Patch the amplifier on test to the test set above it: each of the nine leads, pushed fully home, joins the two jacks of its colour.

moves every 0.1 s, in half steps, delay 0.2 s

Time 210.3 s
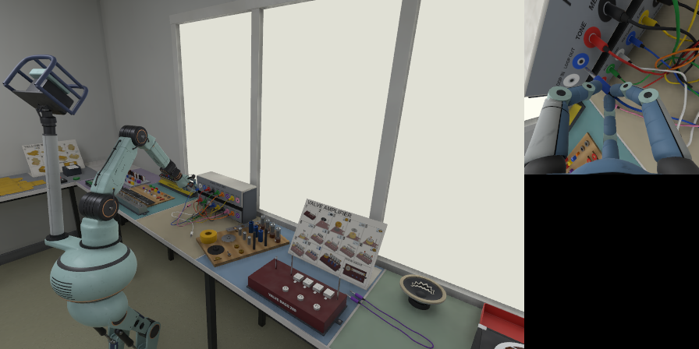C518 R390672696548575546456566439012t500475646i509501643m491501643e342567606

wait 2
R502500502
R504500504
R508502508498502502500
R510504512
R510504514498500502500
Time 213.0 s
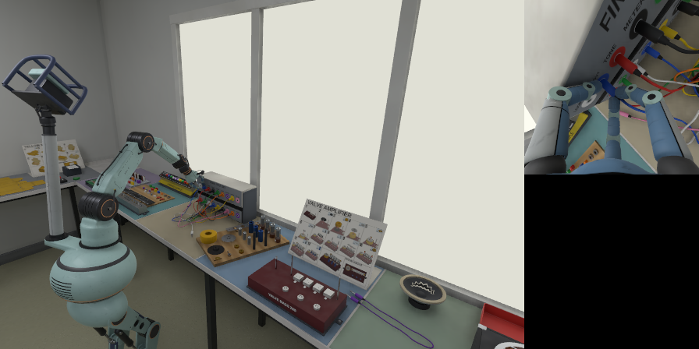C518 R400670708543581540451558435018t500476646i509510645m492510645e347576613

R490512488
R494506492i489497493m513496493
Ri488500494m512499494
Ri489502495m511501495
hold
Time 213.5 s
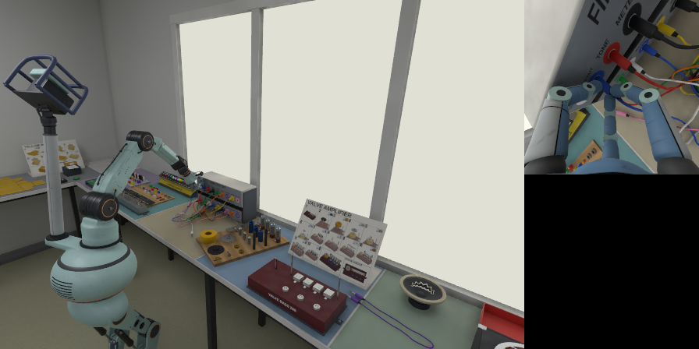C518 R398672706543580541451559435012t500475646i509501643m492501644e346574612

hold
Rt500505500i510510504m489511503
Ri512512505m488512504
R498498496i513513505m487513504
R498492496t500502500i506504502m495504501
R492482492i500499500m500499500
R486472488i497497499m503497499
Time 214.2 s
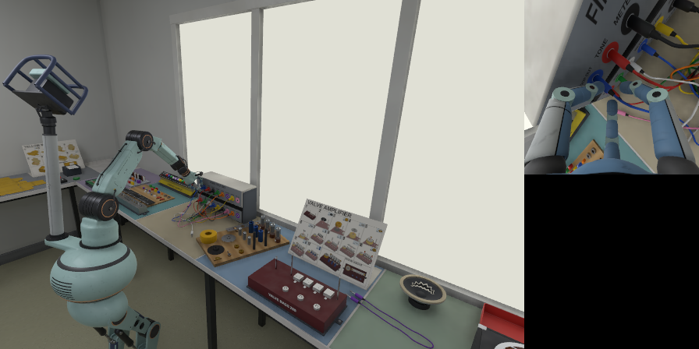C518 R398671705544580540451559435029t500480646i520513648m480513647e346573611

R474470484500498496500
R462476482500496494500
R448494484502492492500i499499500
R440510487506490490500
R436522487506488490500
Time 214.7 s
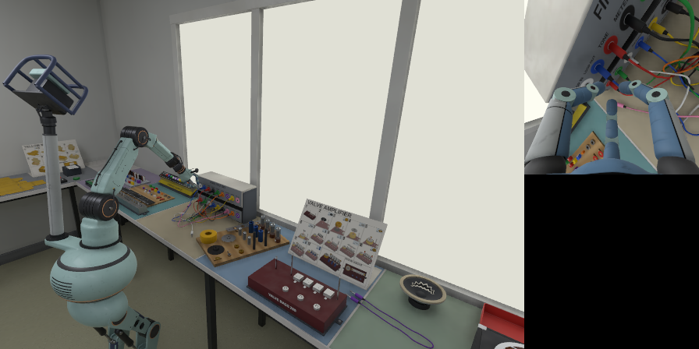C518 R390665701545578543456561434024t500480647i518511647m483511647e341567606

R440530489508486494500
R448542494508484498500
R458552498508486502500
R470560502506488508500
R478566506504488510500
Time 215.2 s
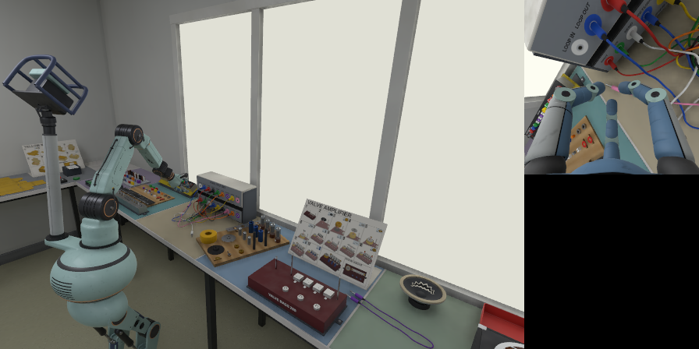C518 R374676699542573554468568434024t500480647i517510647m483511646e336566607

R482566506502488512500
R484558506502490512500
R490538504502494510500
R492524502500496506500
R496512502
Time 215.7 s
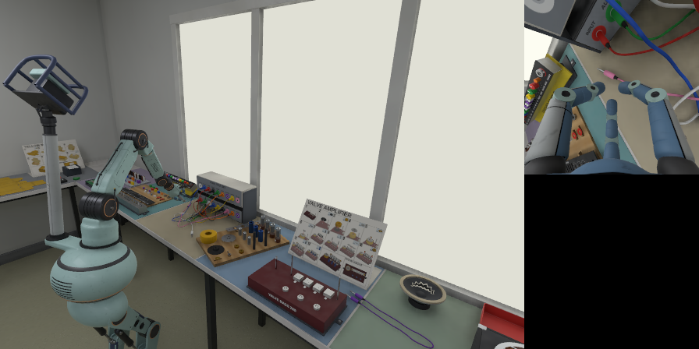C518 R369691701530575559467566433024t500480647i517510647m483511646e339574614

hold
hold
hold
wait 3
R504508508500500502500
R510518520500498502500
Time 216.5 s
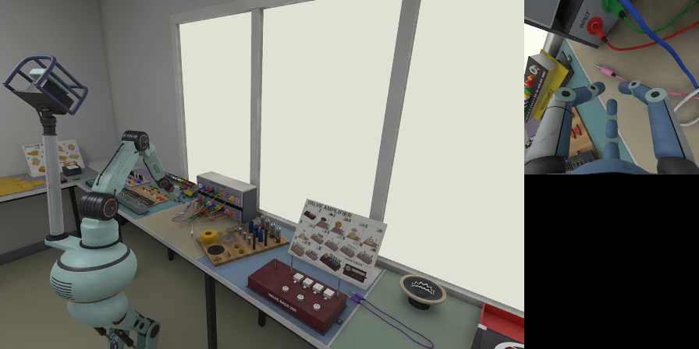C518 R369692701529575559467566432024t500480647i517510647m483511646e340575614

R518528534
R522536540500498500500
R520538538502498500500
R514536530
R508532518
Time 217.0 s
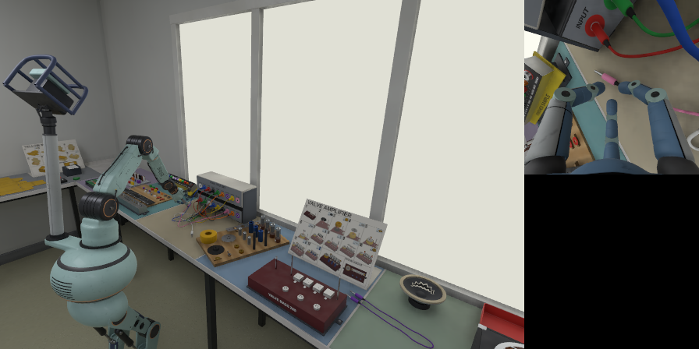C518 R373700709528576559467565432024t500480647i517510647m483511646e343584621

R502526510
R500522504
R500518502
R500514500
R500512500
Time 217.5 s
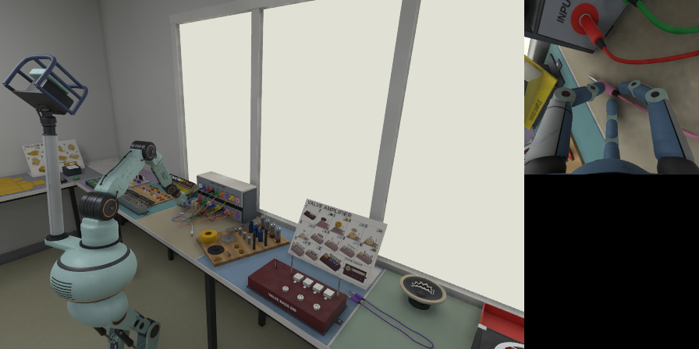C518 R374706712528575560467566432022t500480647i517508646m483509646e344590624

Ri501503501
Ri501505501m499504502
Ri502506502
Rm499505502
Rt500495500i489497500m511496500
Ri479491490m521490490
Rm519491490
R500504502i488497494m512496493
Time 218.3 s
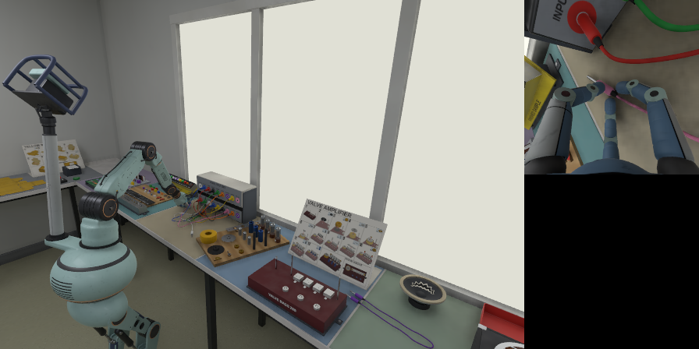C518 R374707712528575560468566432016t500478647i512505646m488505646e344591624

Ri489501495
hold
Rm511499495
hold
hold
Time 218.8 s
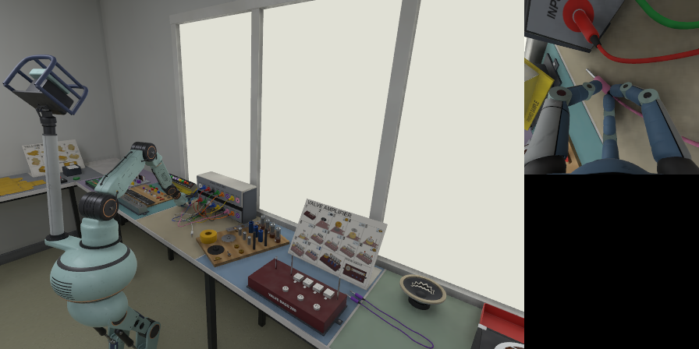C518 R374708712528575560467566432012t500475646i509501644m491500643e344591625

hold
R500496498
R500490496
R496482490
R490472482
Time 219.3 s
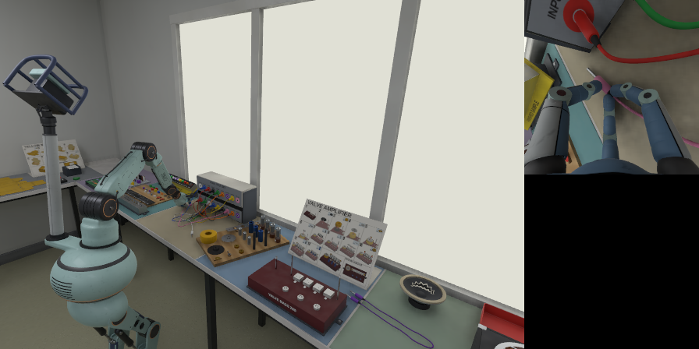C518 R374708712528575560467566432012t500475646i508502644m491500644e344590624

R484462468498498500500
R480454452
R479446436496500502500
R481442424492500502500
R485438414490498502500
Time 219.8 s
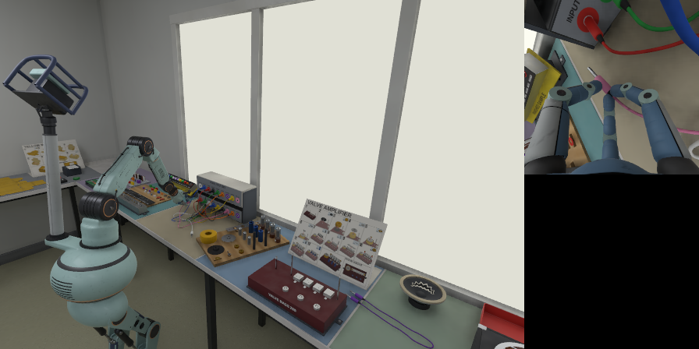C518 R370696701527576559468565431012t500475646i508502644m491500644e341577616

R491438408488498502500
R503440406488500502500
R517446406490502504500
R537456408492508504500
R555464407492512504500
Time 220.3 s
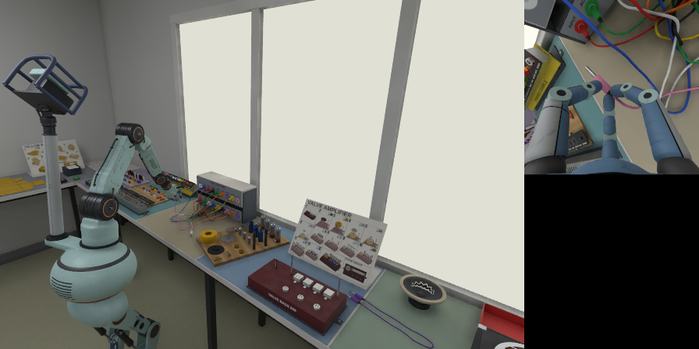C518 R369680677525581552467558426012t500475646i508502644m491500644e339558596

R567470409492514504500
R573472409494516502500
R575476415496518502500
R579480421498520502500
R587488431500520502500
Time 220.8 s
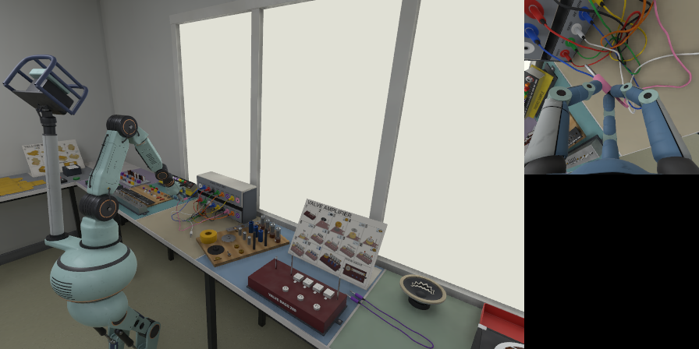C518 R384672655528584545457554427012t500475646i508503644m491500644e340549580

R595494443500518500500
R604500453502518500500
R608502459506518500500
R608504461506516498500
R606502467506512498500
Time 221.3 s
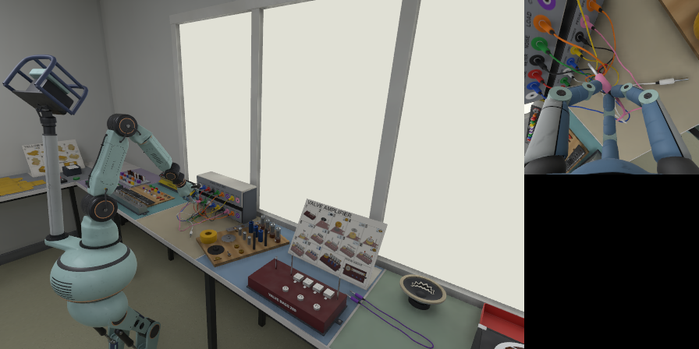C518 R413669638535585540442553438012t500475646i508503644m491500644e348550576

R594502479506508498500
R580504491508504498500
R566506507508500498500
R554508519508496496500
R546510528508494496500
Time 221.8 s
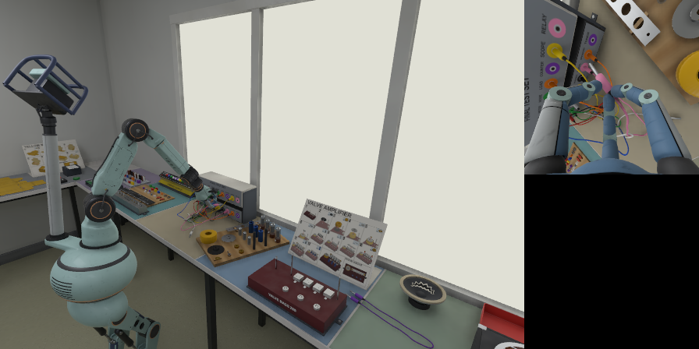C518 R437670634538582544440557445012t500475646i508503644m491500644e361556578

R544510528510494496500
R542508526510494496500
R538506522508494496500
R526504516506496498500
R514504510504496498500
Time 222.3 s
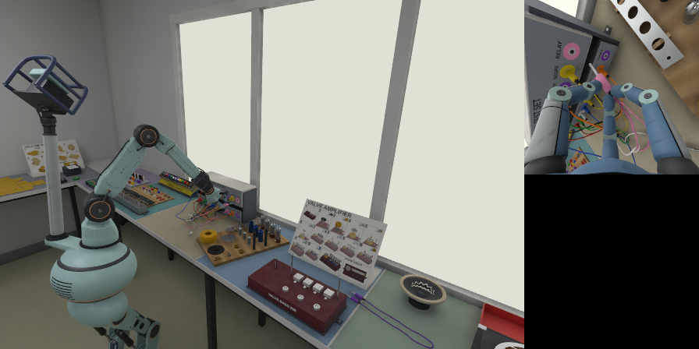C518 R447672641538577551444563446012t500475646i508503644m491500644e370563581

R508502506504498498500
hold
hold
hold
hold
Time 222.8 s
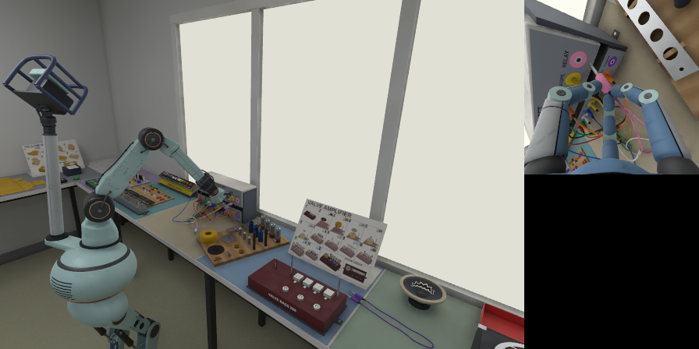C518 R450673643537575555446565447012t500475646i508503644m491500644e372565581

hold
hold
R504498504500494500500
R510498508500488500500
R516496512500484498500
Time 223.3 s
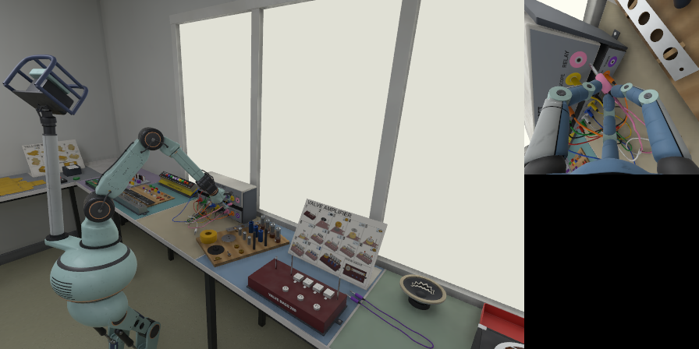C518 R451673643536575556448565445012t500475646i508503644m491500644e373565581

R518496516502482498500
R518498518502486500500
R516498516
R510498512500498500500
R506498508
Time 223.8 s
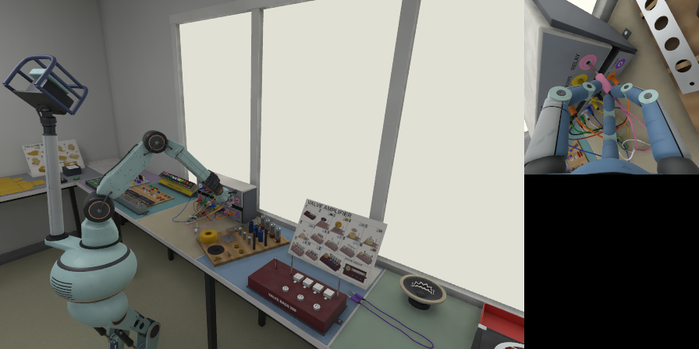C518 R455672647530575560454566440012t500475646i508503644m491500644e377569582

hold
hold
R500500500
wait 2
R500500500500506500500
R500500502498514500500
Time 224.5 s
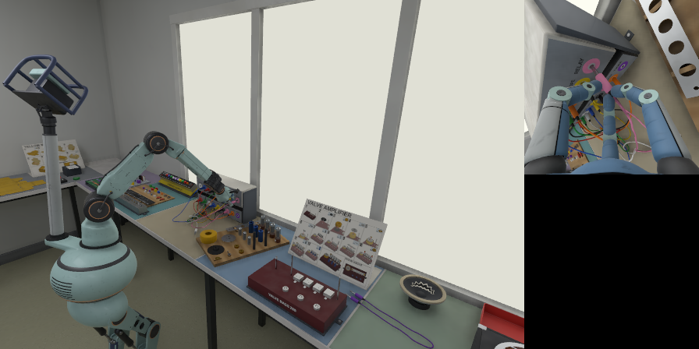C518 R456672648530574560454566440012t500475646i508503644m491500644e378569582

R500500502498516500500
R500500502498512500500
R504498504
R510496512500502500500
R516496518
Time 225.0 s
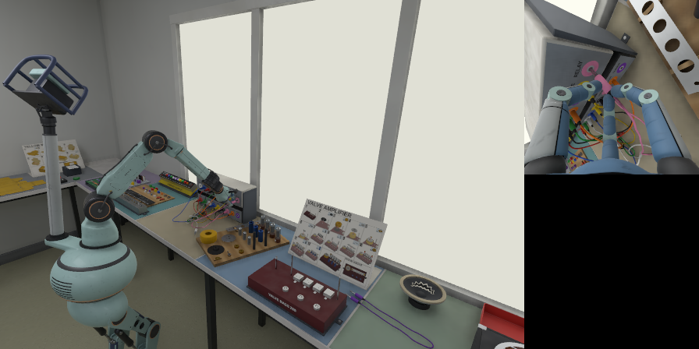C518 R456672649535575556448565444012t500475646i508503644m491500644e376568583

R518498522
R518500522
R520498522
R524498526m511493493
R526498532m511492494
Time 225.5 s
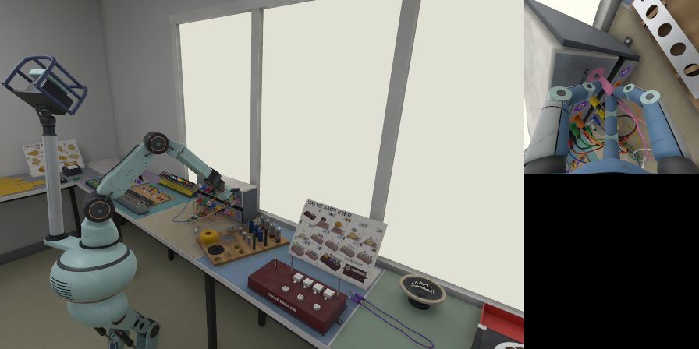C518 R459671652535575555448565445015t500475646i508508644m491506645e377571585

R524502530
hold
R506506508
R494512494
R490514490
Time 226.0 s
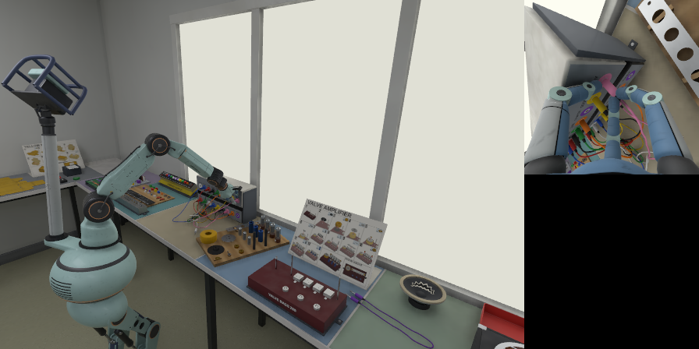C518 R461670654535576555448565444018t500475647i508511645m491510645e378572586

R494510492i489496495m511495495
R496504496i490501496m510500496
R498502498m510502496
hold
hold
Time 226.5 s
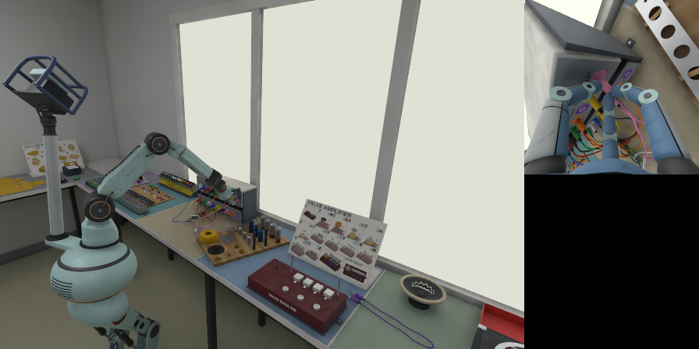C518 R460672653536575556448566445012t500475647i508502644m491501644e378571585

R498502498500500502500t500505500i510508503m490510503
Ri512510503m488512503
R498498498i513511503m488513503
R498492498i506504501m494505501
R492482492i500499500m500499500
R486472486500502500500m502497500
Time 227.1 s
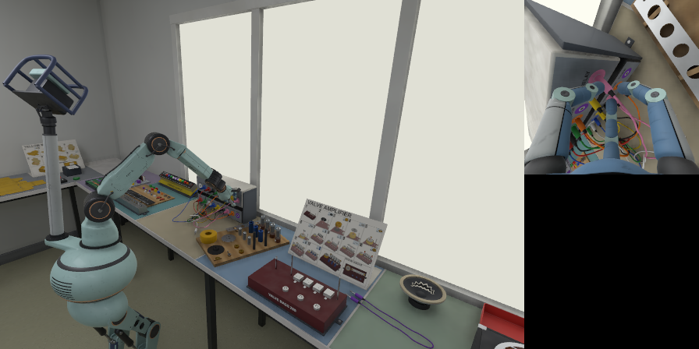C518 R459671652535575556448565445028t500480646i520512647m480513647e377571585

R478464482502514502500m503498500
R468464480502526502500
R458474480504540502500
R450486480506554504500i499500500
R444494479504562504500
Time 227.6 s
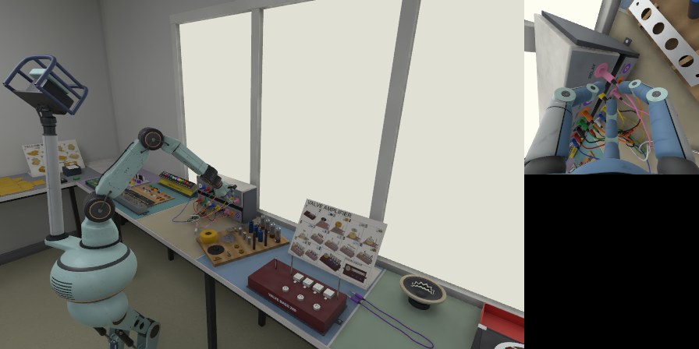C518 R452663648544574550438566457024t500480647i518510646m483510647e367561582

R444496479504564504500
R444498479502562502500
R444500481500562502500
R446506487500564502500
R450510496500564502500
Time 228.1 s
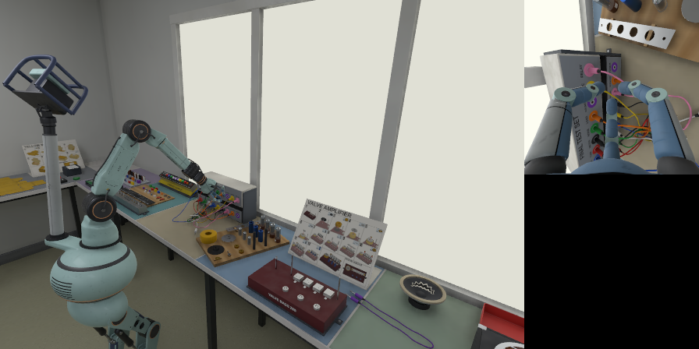C518 R438661641563574521424565502024t500480647i517510646m483510647e353555584

R452516508498562502500
R452524518498564504500
R456530524498566504500
R458530526498566504500
R458530526498568504500
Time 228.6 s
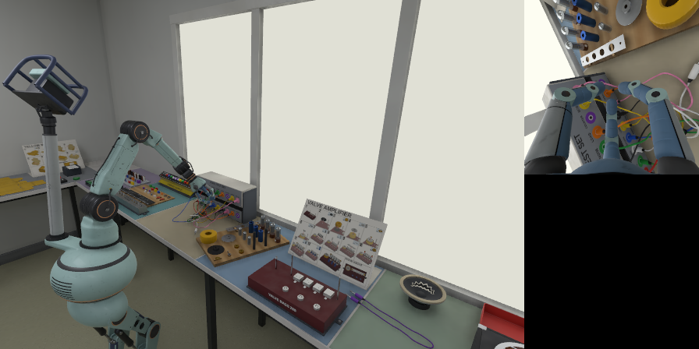C518 R425666642562576482436562545023t500480647i517510646m483510647e351562597

R458530526496570506500
R458532526496572510500
R458532524496570512500
R464528520494564514500
R470524518494558514500
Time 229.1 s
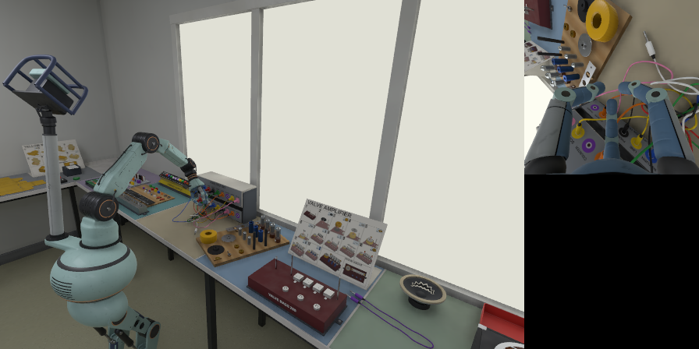C518 R413674648536579450469561573023t500480647i517510646m483510647e357582614

R480518512496542510500
R488512506498524508500
R494506502500512504500
hold
hold
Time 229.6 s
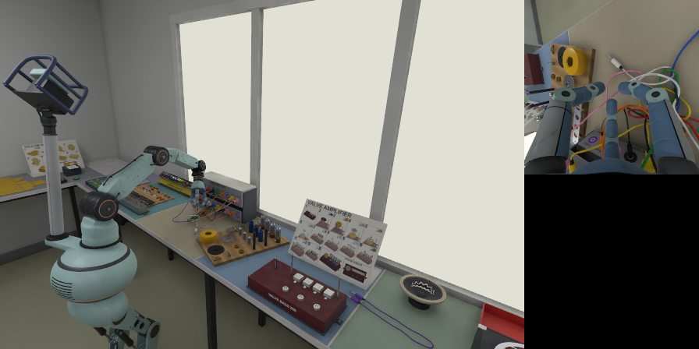C518 R406679651506579439493562578023t500480647i517510646m483510647e363596620

hold
R500500500
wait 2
R500510492498500500500
R502522480
R502536466
R502546456
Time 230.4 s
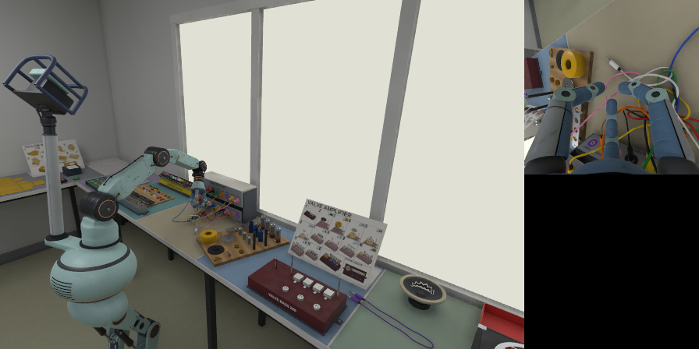C518 R406680650506578438493562578023t500480647i517510646m483510647e363596619

R502552452500502502500
R502552452
R502552450
R502552452
R502548462502502500500
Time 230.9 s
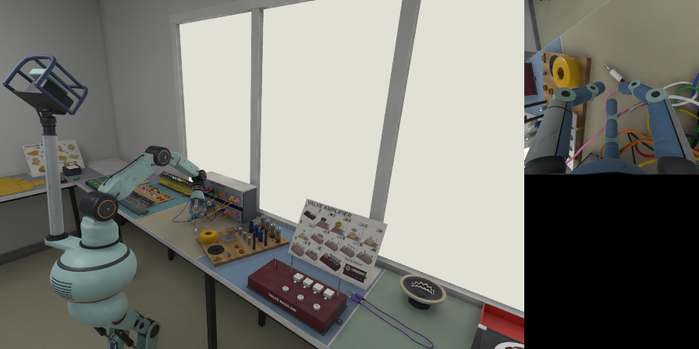C518 R406693638504578438494563578023t500480647i517510646m483510647e366594617

R502542472
R500534484
R500526494
R500518502
R500512506
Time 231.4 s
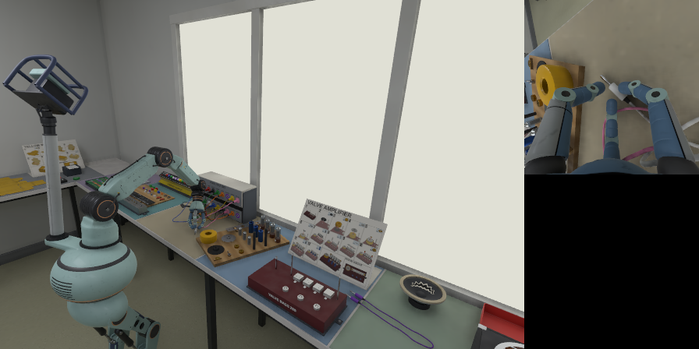C518 R407705630504579438494562578023t500480647i517510646m483510647e368597617

R498506516
R498504524
R498504522m499502500
R498506516i501502501m499503501
R500508508
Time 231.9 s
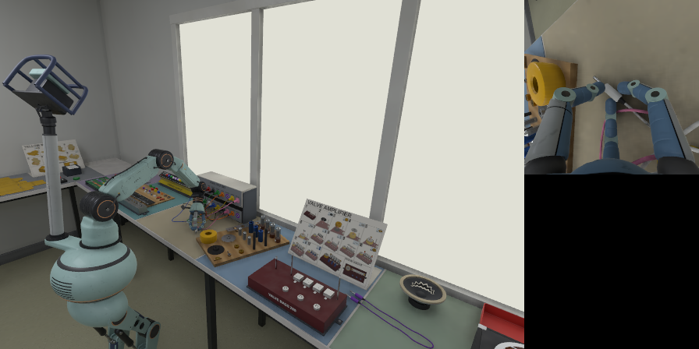C518 R407707633504579438494562578021t500480647i517508646m484508646e368601619

R500508502i502504502m498505501
R500508500i502506502m498507502
Ri502507502m498508502
Ri502508502m498509502
Ri503509503m497510503
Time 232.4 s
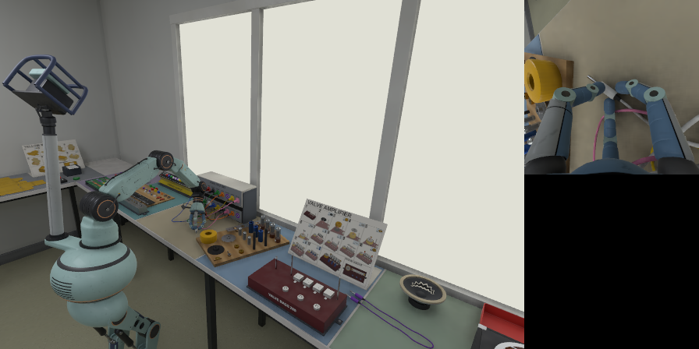C518 R406708635504579438494562578020t500480647i516506645m484505645e368601619

Rt500495500i490498501m510499501
Ri478491489m521492490
hold
Ri484496491m516497492
Ri485500492m515500493
hold
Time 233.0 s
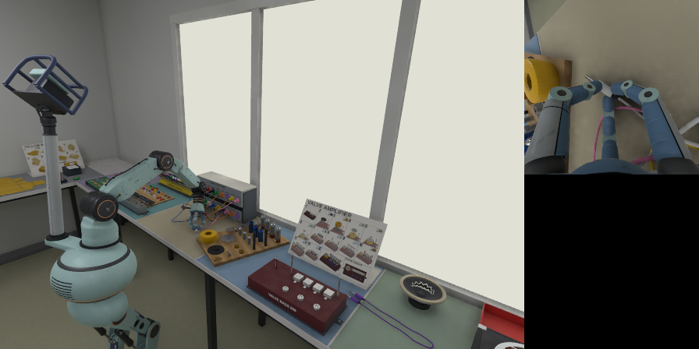C518 R406709635504579438494562578016t500475647i511500644m488500644e368602619

Ri485500493
hold
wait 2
R500494500t500505500i508509502m492509502
R500488500i509510503m491510503
R500488500t500504500i509511503m491511503
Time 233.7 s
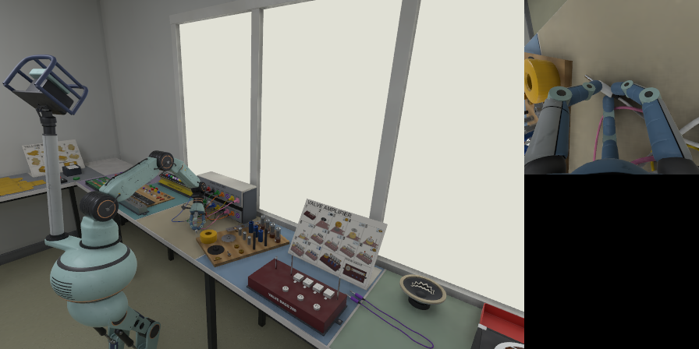C518 R406708634504579438494562578016t500475646i512501644m488501644e368601619

R500492500i504505501m494509502
R500494502i500502500
R500496504i498499500
R500498506m499502501
R500500508m501500500
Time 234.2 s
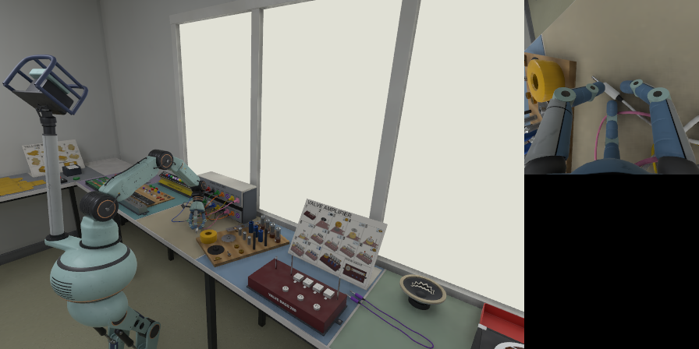C518 R406706635504579438494562578029t500480647i519512647m479514647e368600619

Rm501499500
Rm502498500
R500500502m502498500
Rm502497499
Rm502497499
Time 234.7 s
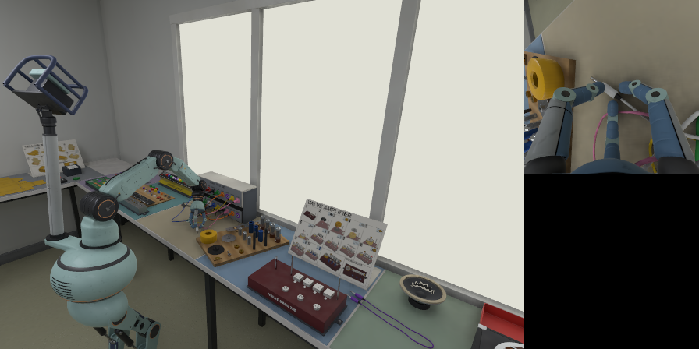C518 R406706636504579438494562578027t500480647i518511647m480513647e368601619

hold
hold
hold
R500502506
R500504510
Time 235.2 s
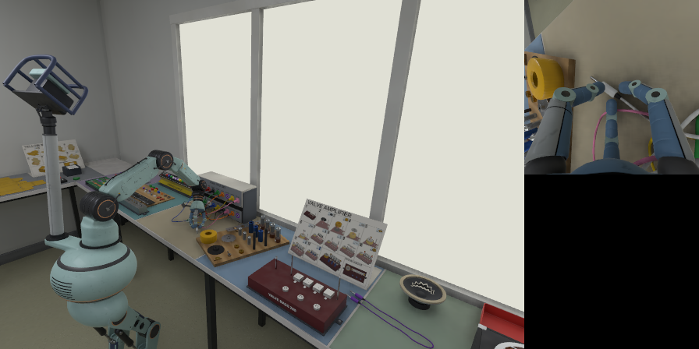C518 R406706636504579438494562578024t500480647i518511647m482510647e368601619

R500508508
R498510502
R498510500
R500510500i500501500
R500510498m500502501
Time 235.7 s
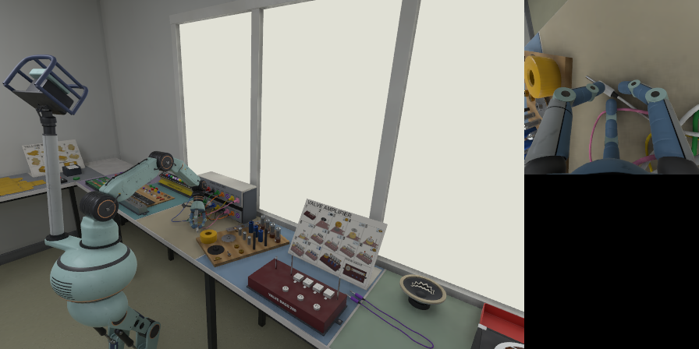C518 R406707638504579438494562578023t500480647i517508646m483508646e368603620

Rm500504501
Ri501504502
R500506498i501505502m499506502
Rt500495500i489496500m511497500
Ri476490485m521491490
hold
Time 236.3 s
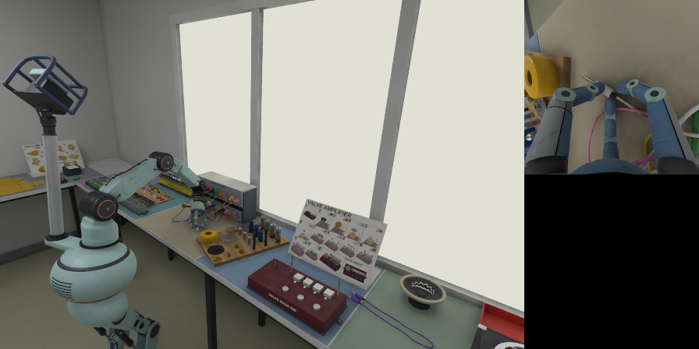C518 R406707638504579438494562579021t500480647i516507646m483506645e368603620

Ri484493487m514494491
Ri486498491m514499493
Rt500501500i486500492m513500494
hold
hold
